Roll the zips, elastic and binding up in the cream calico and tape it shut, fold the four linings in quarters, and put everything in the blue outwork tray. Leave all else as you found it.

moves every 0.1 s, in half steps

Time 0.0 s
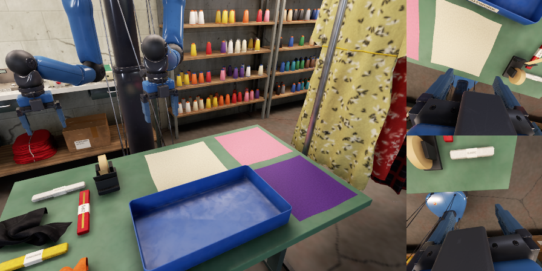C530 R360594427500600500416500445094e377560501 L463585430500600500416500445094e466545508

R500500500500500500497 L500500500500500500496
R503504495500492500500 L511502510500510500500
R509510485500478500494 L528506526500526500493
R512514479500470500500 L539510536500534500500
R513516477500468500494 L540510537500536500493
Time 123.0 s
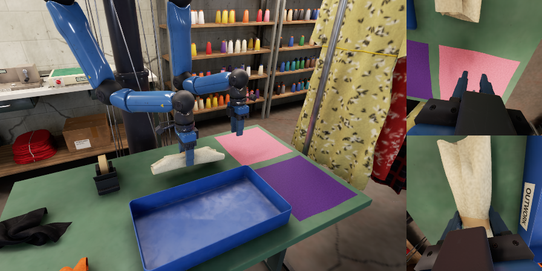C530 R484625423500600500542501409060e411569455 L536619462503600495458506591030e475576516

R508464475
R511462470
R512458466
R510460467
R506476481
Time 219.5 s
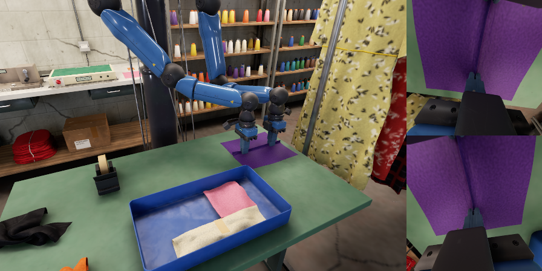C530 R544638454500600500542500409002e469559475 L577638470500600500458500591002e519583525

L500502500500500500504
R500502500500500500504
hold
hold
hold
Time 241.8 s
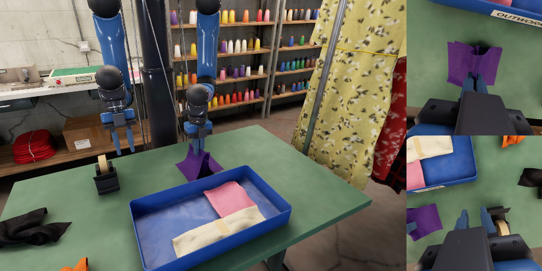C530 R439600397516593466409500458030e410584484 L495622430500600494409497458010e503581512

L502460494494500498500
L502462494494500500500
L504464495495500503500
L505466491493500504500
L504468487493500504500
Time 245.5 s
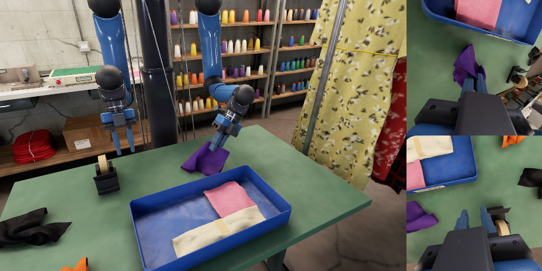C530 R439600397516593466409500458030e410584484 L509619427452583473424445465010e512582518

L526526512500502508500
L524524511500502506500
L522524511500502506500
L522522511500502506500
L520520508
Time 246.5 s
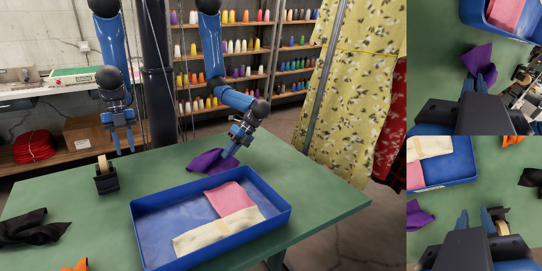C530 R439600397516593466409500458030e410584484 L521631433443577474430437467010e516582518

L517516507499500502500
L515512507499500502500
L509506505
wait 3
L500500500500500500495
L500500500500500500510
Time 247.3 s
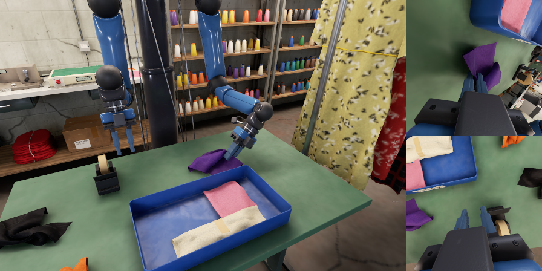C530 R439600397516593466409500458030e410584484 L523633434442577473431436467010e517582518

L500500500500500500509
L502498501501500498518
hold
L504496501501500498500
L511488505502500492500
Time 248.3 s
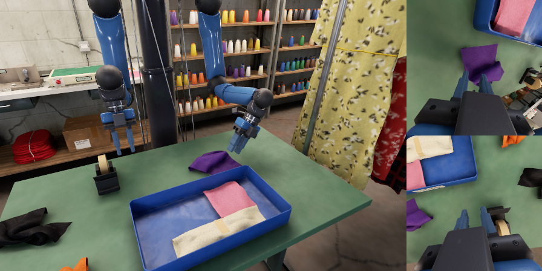C530 R439600397516593466409500458030e410584484 L529624435457588479421452461028e517582518

L491476474511492476500
L486478464512492474500
L482484461512492474500
L482490463511492476500
L481498465512494481500
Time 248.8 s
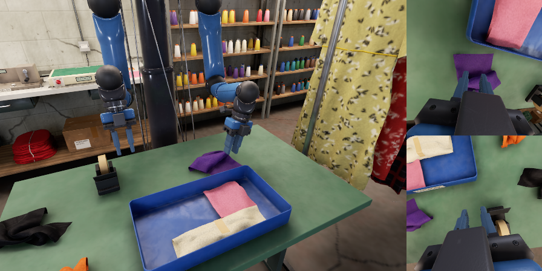C530 R439600397516593466409500458030e410584484 L524620426480597487416476451028e515580509

L479502466511494485497
L477508466508494486500
L477514466509496484500
L478516468511496485500
L480518471510494486500
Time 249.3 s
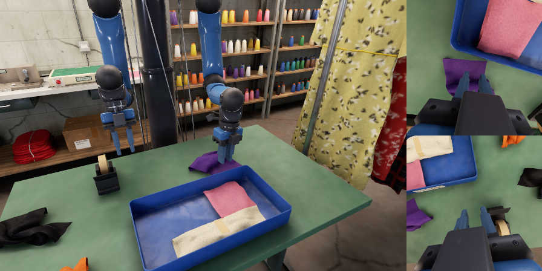C530 R439600397516593466409500458030e410584484 L518623417495600497416494445025e511576498

L482520476508494486500
L487520481508496486500
L491524489505498489500
L494526492
L495532494501500498500
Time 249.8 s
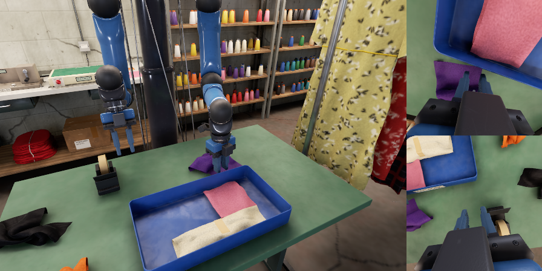C530 R439600397516593466409500458030e410584484 L515630412504600502418504443025e509572491

L497532495
L498520499
hold
L500500500
hold
L500500500
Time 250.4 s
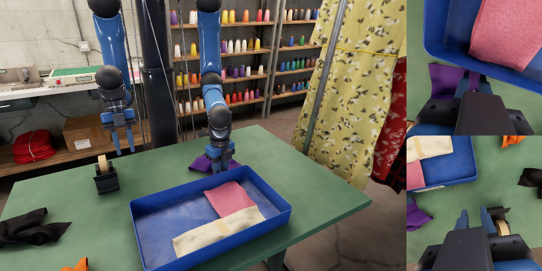C530 R439600397516593466409500458030e410584484 L515634412504600502418505443025e508572490

L501508502
L503514503
L503516503
L502514501
L500512500
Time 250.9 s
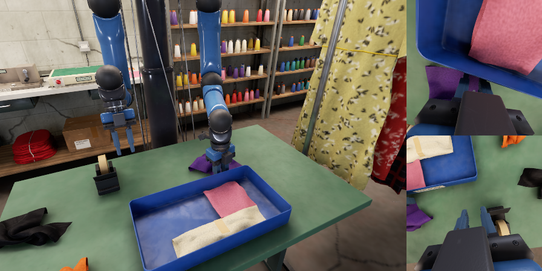C530 R439600397516593466409500458030e410584484 L516638412504600502418505443025e509572491

L500508500
hold
L499504502
L499504502501500498495
hold
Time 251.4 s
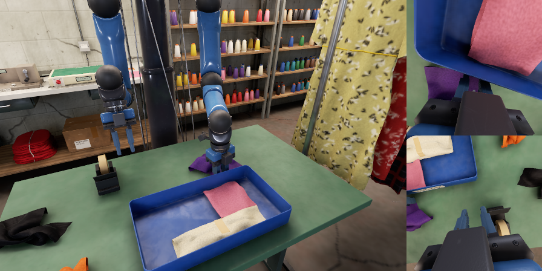C530 R439600397516593466409500458030e410584484 L516638412505600502418505443025e508572491

L499504502500500500495
hold
hold
L501504502502500501495
hold
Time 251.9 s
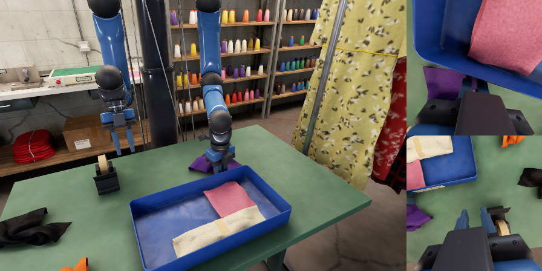C530 R439600397516593466409500458030e410584484 L515638412504600502418504443015e509572490

L502504501501500498495
hold
L499504502500500500497
hold
L501504502500500500497
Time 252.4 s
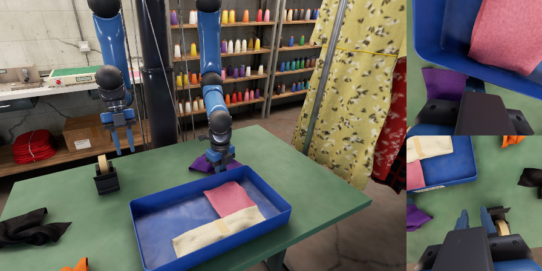C530 R439600397516593466409500458030e410584484 L515638412504600502418505443000e509572490

hold
hold
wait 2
L501496504499500502516
L502490507498500506521
L505490506498500506500
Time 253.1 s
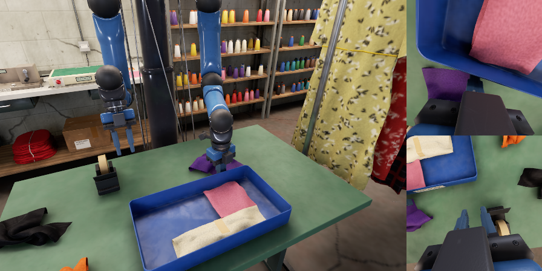C530 R439600397516593466409500458030e410584484 L516637413502600501418502443000e509573492

L507496504499500504525
L507498504
L505500506500500500512
L505500506499500502500
hold
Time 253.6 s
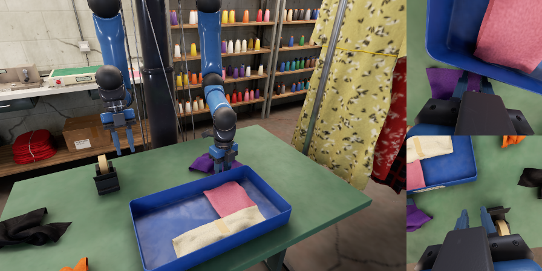C530 R439600397516593466409500458030e410584484 L517637414500600501418500443030e510573493

L501500502
hold
L500504500
L500506500
L500506500
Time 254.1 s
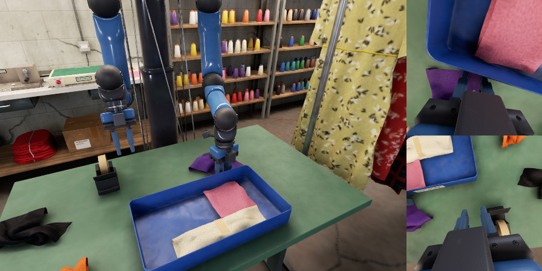C530 R439600397516593466409500458030e410584484 L518638415499600501418500443030e510574494

L500506500
L500504500
hold
hold
L500504500500500500495
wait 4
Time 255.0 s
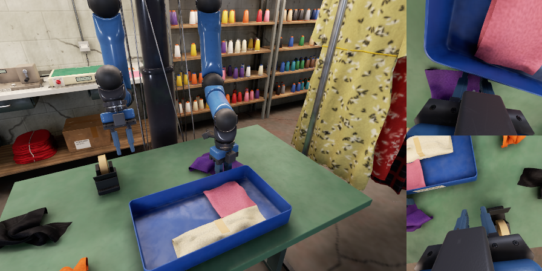C530 R439600397516593466409500458030e410584484 L518638415500600500418500443030e510573493

hold
hold
L499504502500500500495
hold
L499504502500500500495
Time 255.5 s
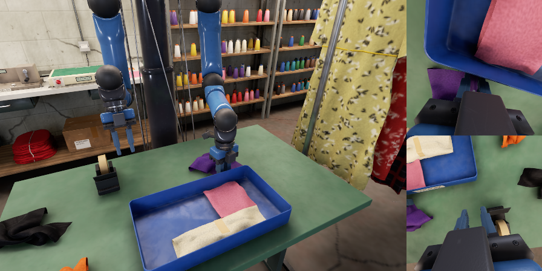C530 R439600397516593466409500458030e410584484 L518638414500600500418500443015e510574494

hold
L499504502500500500495
hold
L499504502500500500497
hold
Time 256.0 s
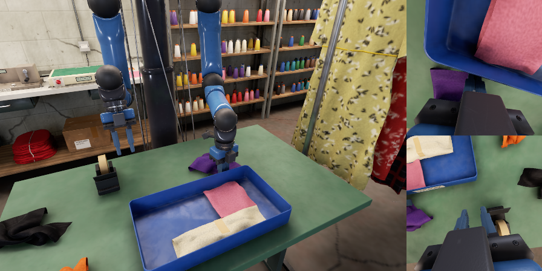C530 R439600397516593466409500458030e410584484 L518638414500600500418500443005e510574494

L499504502500500500497
hold
hold
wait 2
L501490504500500500504
L505476506498502499500
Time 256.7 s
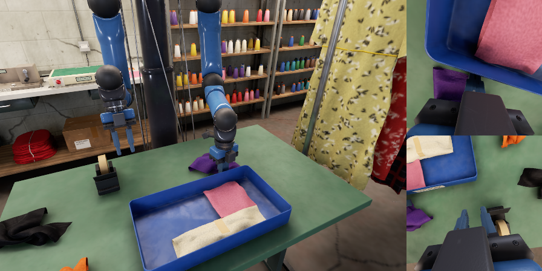C530 R439600397516593466409500458030e410584484 L518637415500600500418500443002e510574494

L507468506496502499500
L508466509494502498500
L511462512492504500500
L516460515488504505500
R508502502501498502500 L522460517488504507500
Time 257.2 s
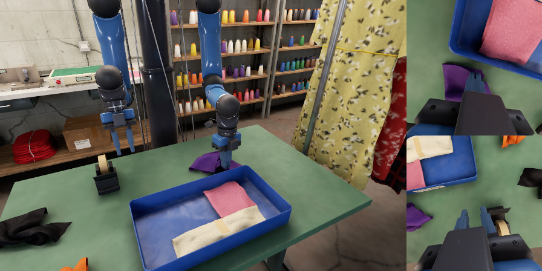C530 R439600397516593466409500458030e410584484 L520628417499600492416495446002e511577501

R517504505505498504500 L527460521488504507500
R529508507507498504500 L531464522488504507500
R543512509507498504500 L533470522488504507500
R553514510505498504500 L533474522489502507500
R559516512505496504500 L533478522491502508500
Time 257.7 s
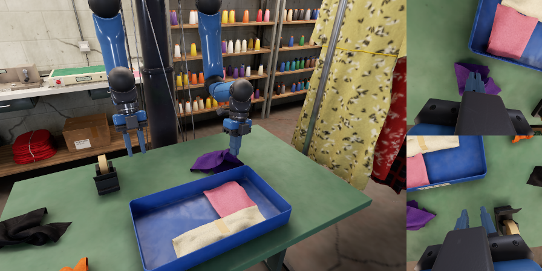C530 R448602399513595472410499456030e413584480 L529618423492598481415483450002e513580510

R563518513508496502500 L535484523491504510500
R565518513508498502500 L535486523491504510500
R562516515505498504500 L535490523493504508500
R559516514505496504500 L537492524493504508500
R553516512506496502500 L537496524493504508500
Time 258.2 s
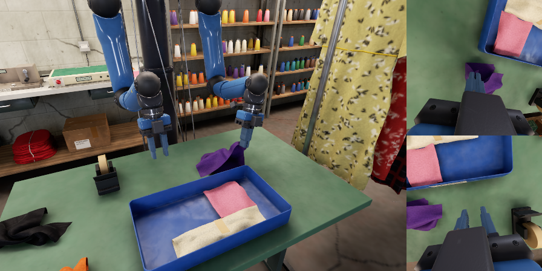C530 R466607402510597478412498453030e419583476 L539615430483595474415472455002e516581515

R549514511506498502500 L537502524494504507500
R549514511506498502500 L537508524496504505500
R548516513505498504500 L536510526496504505500
R548516513505498504500 L535512523496504507500
R548516513506498502500 L532514520496504507500
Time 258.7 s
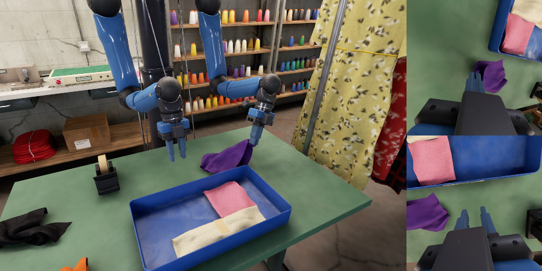C530 R479612405507598483412498452030e425581472 L549617436475592470416464459002e519582518

R547516512506498502500 L528514517498502506500
R547516512506498502500 L525514514498502506500
R547516512506498502500 L522516511500502506500
R548516513506498502500 L520518510
R548518513506496502500 L518520510501500504500
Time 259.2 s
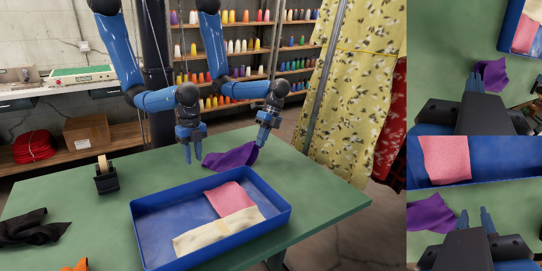C530 R492617409505599489413499450030e433578468 L556621440470590470417459462002e522581518

R545516511504496501500 L514520508501500504500
R525510508 L509512505
R508502502502500501500 L501504502
hold
hold
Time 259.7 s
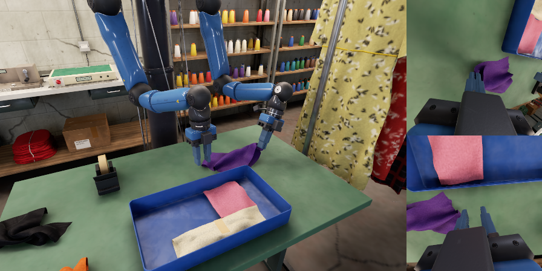C530 R499619410504600491414499449030e437576467 L558624441468590470418458461002e523581518

hold
R500500500
hold
L499490502498500499500
L498474506497498497500
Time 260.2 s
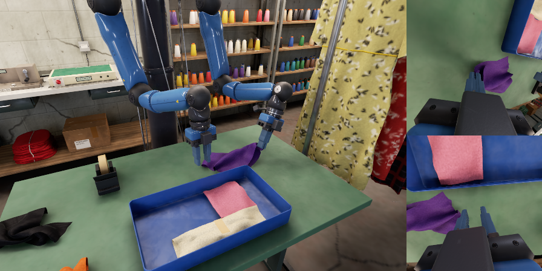C530 R499619410504600491414499449030e437576467 L558623441468590469418458462002e523581518

L495462509495498494500
L495460511493498494500
L495462511493496496500
L495464511493496496500
L495464511493496494500
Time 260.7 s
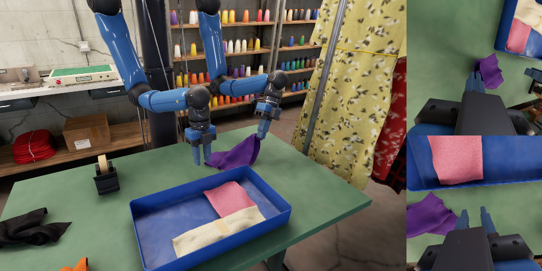C530 R499619410504600491414499449030e437576467 L556613444474589463417460461002e519582522

L493466510493496494500
L492466512493498494500
L490466512493498494500
L490466512493496494500
L490468512493496494500
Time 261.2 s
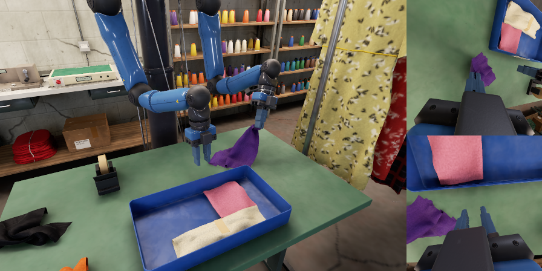C530 R499619410504600491414499449030e437576467 L554604447481588457416463461002e515584527

L490470514493498496500
L488470513493498496500
L488470513493496494500
L486470512493496494500
L489478509495498496500
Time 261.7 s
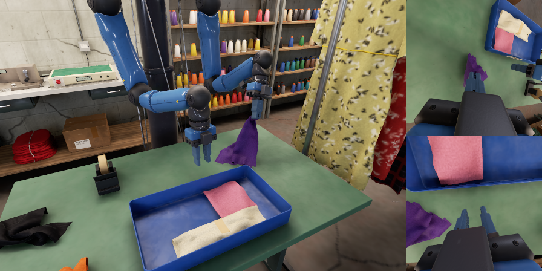C530 R499619410504600491414499449030e437576467 L551595451488586451415465460002e511584531

L494490505
hold
hold
hold
R483492501500490492500 L493488494495512494500
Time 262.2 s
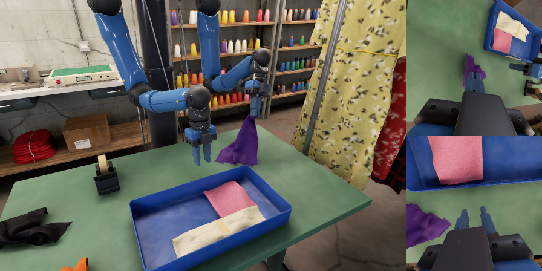C530 R499619410504600491414499449030e437576467 L550594451488586450415465460002e511584532

R465482504501482482503 L485476489491522487500
R457480506504478478500 L479470487489526486500
R458480506504478478504 L477472485489526486500
R464480508504478478500 L479474485489526486500
R468482509502478480500 L481476486489528488500
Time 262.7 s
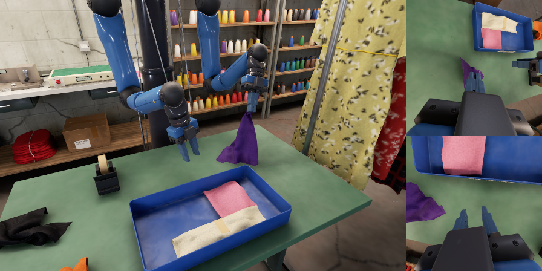C530 R488614412525597497427516433034e425581472 L545587448487583445405474484002e511584531

R471484512502478480500 L479478485489528488500
R473484515502478480500 L477480485491526487500
R475486513496480478500 L477482485491526487500
R479486513489482476503 L477482485489526488500
R481486513485484474500 L477484487490520493500
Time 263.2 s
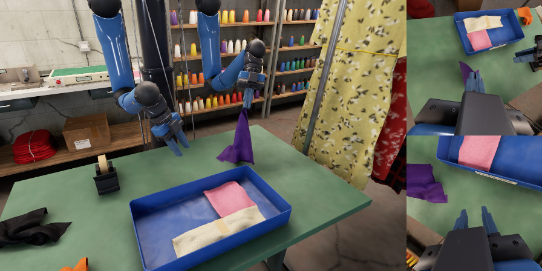C530 R481610415545590501447527420034e416584479 L539582444482579442402486511002e512584529

R481484513483484474500 L475486486493514496500
R481484513482484476500 L476486484493510496500
R481486515482484476500 L476486484492510498500
R481486515483484474500 L474486484492510498500
R483486516483484474500 L474486484492512498500
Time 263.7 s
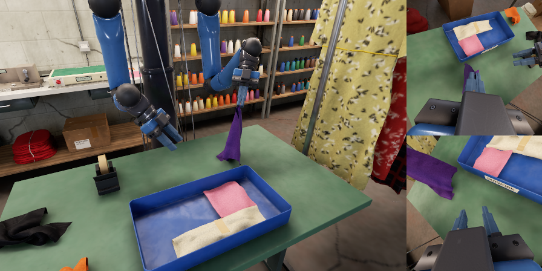C530 R476605419565576496467523409037e408585492 L532578439478576438403490523002e512584528

R484486518483484474500 L473488486493512496500
R484486518483484474503 L474490484495510496500
R483486520483484474500 L472490483494510498500
R485488521483484474500 L472490483492512498500
R487488521483484474500 L469492484492512498500
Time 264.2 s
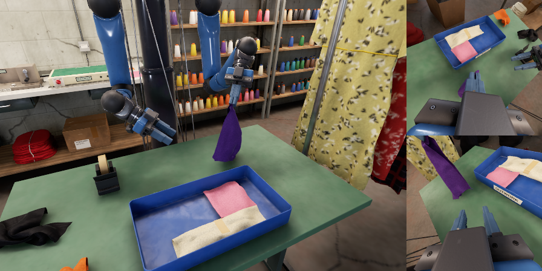C530 R472602424583556496486513402040e405584503 L525575435473572436406495534002e512584526

R489488524482484476500 L469494484492510498500
R489490524482482476500 L470494483492510498500
R491492524484484476500 L471496485494510498500
R493494515492490485500 L482498490496508499500
R498498506497496495500
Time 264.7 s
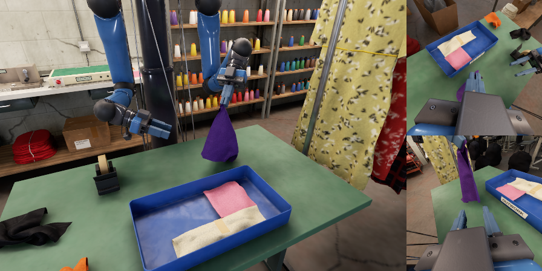C530 R469599430593538501501500400040e406583509 L517574431469569435409499542002e511584526

hold
hold
L500498500
hold
hold
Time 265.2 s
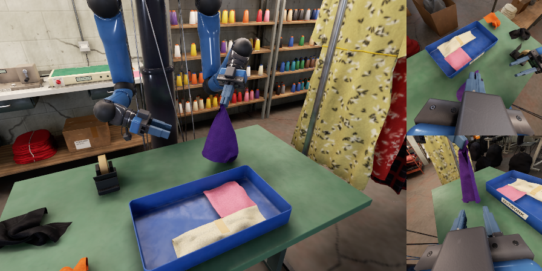C530 R469599430593537501502500400040e406583509 L517574431469569435410499543002e511584525

hold
R500502500 L500494500
Re500488500 L500488500e500488500
Re500478500 L500482500e499478504
Re499472502 L499476502e499472504
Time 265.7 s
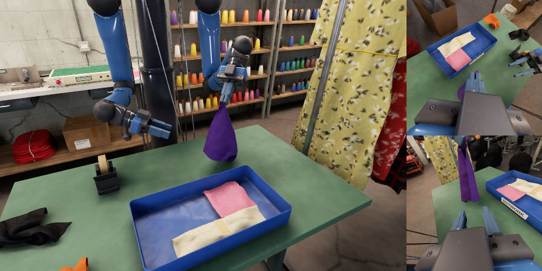C530 R469599430593537502502500400040e406581509 L517571430469569435410499543002e511581525

Re500470500 L499472502e499470502
Re500466500 L500466500e500466500
Re500464500 L500464500e500464500
Re501462498 L500460500e500462500
Re501460496 L500460500e500460500
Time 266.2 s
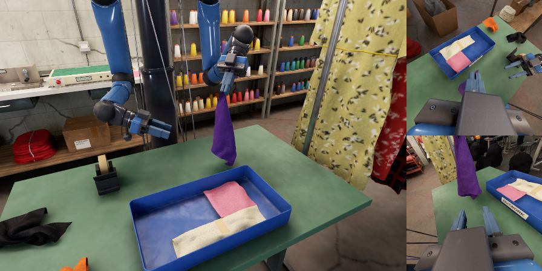C530 R469599430593537502502500400040e406571509 L517562431469569435410499543002e511572525

Re501460496 L500460500e500460500
Re499460496 L500460500e500460500
Re500460494 L500460500e499460502
Re500462494 L500462500e499462502
Re500468494 L499468502e499466502
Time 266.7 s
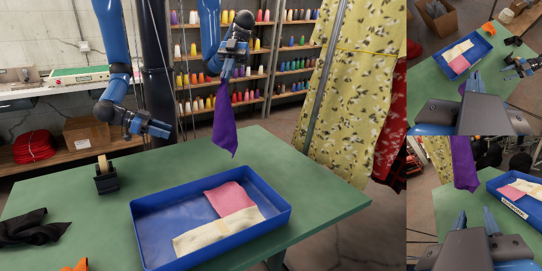C530 R469599430593537502502500400040e406560507 L517551431469569435410499543002e511561525

Re500472494 L499472502e499472502
R500498500e499478496 L500476500e500478500
Re501484496 L500482500e501484498
R500498500 L500488500e500490500
hold
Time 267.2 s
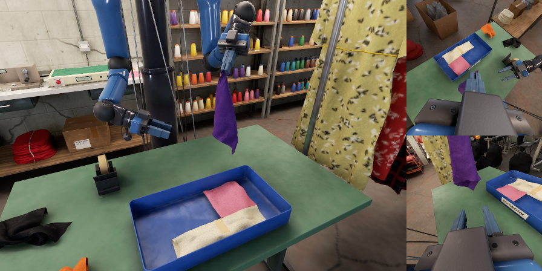C530 R469599430593537501502500400040e407555506 L517545431469569435410499543002e511555526

hold
hold
hold
hold
hold
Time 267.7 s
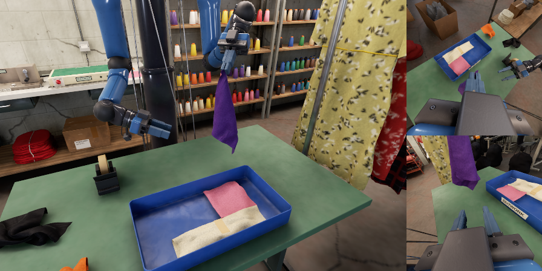C530 R469599430593537501502500400040e407555506 L517545431469569435410499543002e511555526

hold
hold
hold
hold
hold
hold
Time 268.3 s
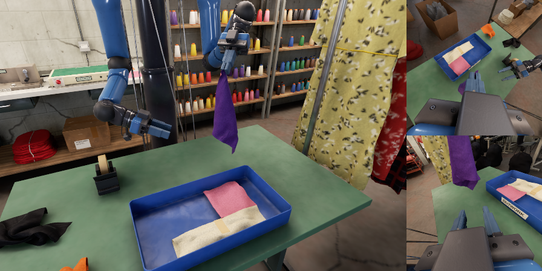C530 R469599430593537501502500400040e407555506 L517545431469569435410499543002e511555526

hold
hold
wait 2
R508494500500504500500 L501498496501488498500
R519490499501510502500 L502496492501476498500
R523488499501512502500 L502496492500472500500
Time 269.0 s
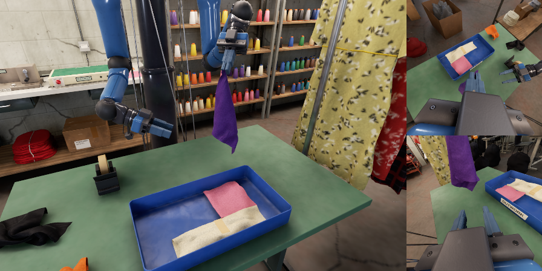C530 R471598430592538498498500400040e406555507 L518545430475570433406500534002e510555526

R521486498500510500500 L504496495500472500500
R521486498500510500500 L504496493498472499500
R521486498500512500500 L505496491500472500500
R521486498500512500500 L505496491500472500500
R521488500500510500500 L503496490500470500500
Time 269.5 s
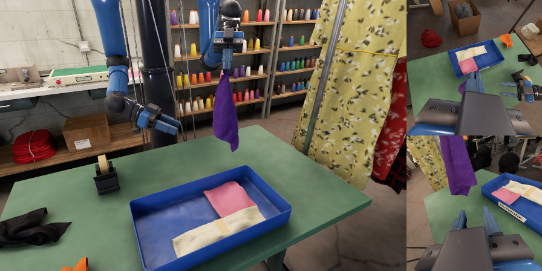C530 R477595429591539489488501401040e403554511 L519544428494570428400500508002e508556528

R521488498499510502500 L502498492500470500500
R521486498499512502500 L504500493500472500500
R521488500500512500500 L504500493500472500500
R521488500500512500500 L504498493500472500500
R521488498500510500500 L504498493500472500500
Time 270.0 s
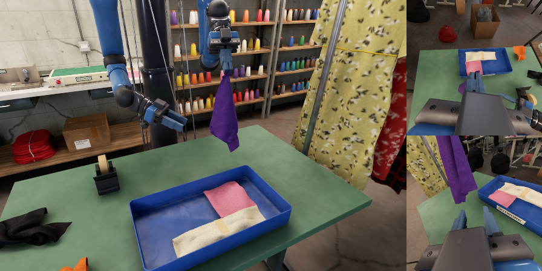C530 R483591429589540479477500403040e398553513 L520544425514570430402500480002e507555527

R521486498500510500500 L505500491500472500500
R521486498499510502500 L503500490500472500500
R521488498499510502500 L502500492500472500500
R521488498500512500500 L502500492500472500500
R521488500500512500500 L504500493500472500500
